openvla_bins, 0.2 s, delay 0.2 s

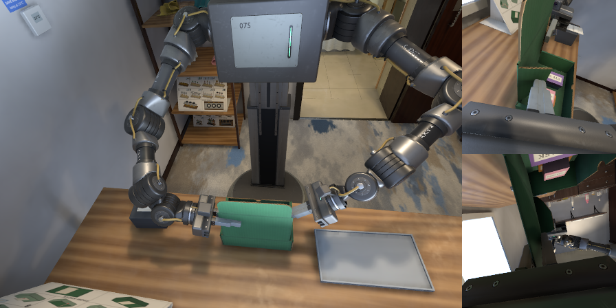R 18 191 717, 99 14 -3, 13 -72 68, 10. L 168 177 718, -79 44 42, -4 -72 69, 0. Base. Camera 817, -10 -69 -72

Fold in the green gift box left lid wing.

128 128 128 128 128 128 16 125 130 126 128 128 128 0 128 128 128
